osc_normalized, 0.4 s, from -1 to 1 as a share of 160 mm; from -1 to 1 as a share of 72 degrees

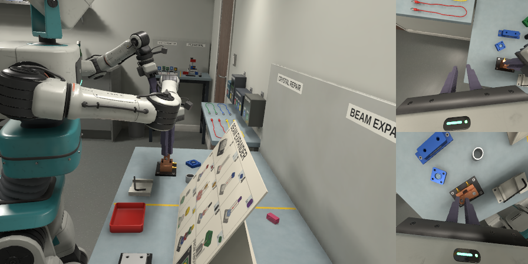R 434 101 66, 0 0 -100, -83 -56 0, 16. L 437 329 214, 31 2 -95, 5 -100 0, 28. Base. Camera 208 -932 497, 30 90 -31, 95 -30 6

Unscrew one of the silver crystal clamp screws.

[0.002, 0.001, -0.005, 0.001, -0.001, -0.206, 1.00, 0.000, 0.000, 0.000, 0.000, 0.000, 0.000, 0.57, 0.000, 0.000, 0.000]
